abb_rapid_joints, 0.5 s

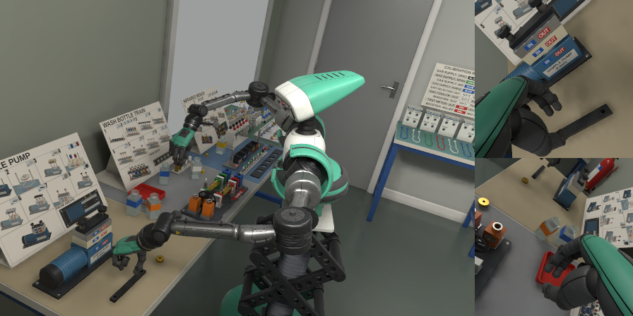R joints 117 46 -110 103 116 -46 -25, 501 -62 162, 0 0 -100, 31 95 0, 14, tips 15 33 124, 24 61 125, 7 61 125, -10 40 66, -21 40 59. L joints 120 91 -124 94 98 -42 -16, 497 484 70, 0 0 -100, -97 25 0, 28, tips 15 -26 124, 24 -68 125, 6 -68 125, -10 -40 66, -21 -39 60. Torso joints 226. Base. Camera 192 1348 882, 6 -91 -42, -98 -14 17
T_ROB_R: MoveAbsJ [117.0,45.8,-110.2,103.0,115.6,-46.1,-24.6], vmax, fine, tool0;
T_ROB_R: g_MoveTo 13.5;
T_ROB_R: Set_thumb [14.9,32.5,123.9];
T_ROB_R: Set_index [23.6,61.2,125.4];
T_ROB_R: Set_middle [6.6,61.0,125.3];
T_ROB_R: Set_ring [-9.8,40.4,65.7];
T_ROB_R: Set_little [-21.0,39.6,59.4];
T_ROB_L: MoveAbsJ [119.8,90.8,-123.6,94.0,98.5,-41.8,-16.2], vmax, fine, tool0;
T_ROB_L: g_MoveTo 27.6;
T_ROB_L: Set_thumb [15.3,-25.7,124.0];
T_ROB_L: Set_index [23.9,-68.2,125.1];
T_ROB_L: Set_middle [5.9,-68.4,125.0];
T_ROB_L: Set_ring [-10.0,-40.3,66.3];
T_ROB_L: Set_little [-21.0,-39.2,59.7];
Set_torso [226.2];
Set_base [0.0,0.0,0.0];

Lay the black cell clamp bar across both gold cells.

T_ROB_R: MoveAbsJ [116.9,45.7,-110.3,102.8,115.3,-46.2,-24.8], vmax, fine, tool0;
T_ROB_R: g_MoveTo 14.1;
T_ROB_R: Set_thumb [14.8,32.7,123.9];
T_ROB_R: Set_index [23.5,60.5,125.3];
T_ROB_R: Set_middle [6.6,61.0,125.2];
T_ROB_R: Set_little [-20.7,39.5,59.4];
T_ROB_L: MoveAbsJ [115.7,88.6,-125.7,91.5,102.1,-35.9,-19.9], vmax, fine, tool0;
T_ROB_L: g_MoveTo 28.0;
T_ROB_L: Set_thumb [15.4,-25.4,124.1];
T_ROB_L: Set_index [23.9,-68.8,125.4];
T_ROB_L: Set_middle [5.9,-68.5,125.1];
T_ROB_L: Set_ring [-10.0,-40.3,66.5];
T_ROB_L: Set_little [-20.7,-39.2,59.7];
Set_base [0.0,0.1,0.0];
